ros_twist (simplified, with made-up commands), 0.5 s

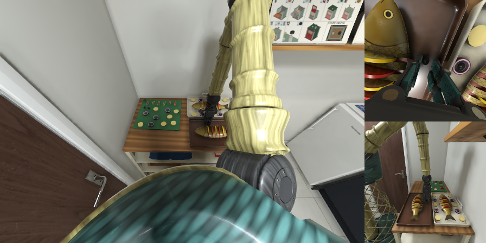R 460 -604 39, 1 0 -100, 76 -65 1, 25. Base. Head -40 50. Camera 109 -52 790, 48 -41 -77, -65 -76 0

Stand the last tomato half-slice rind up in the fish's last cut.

twist: {linear: {x: 0.168, y: 0.024, z: 0.105}, angular: {x: -0.01, y: 0.00, z: -0.03}}
gripper: {position: 0.025}
cmd_vel: {linear: {x: 0.000, y: 0.000}, angular: {z: 0.000}}
head: {pan: 0.00, tilt: 0.00}
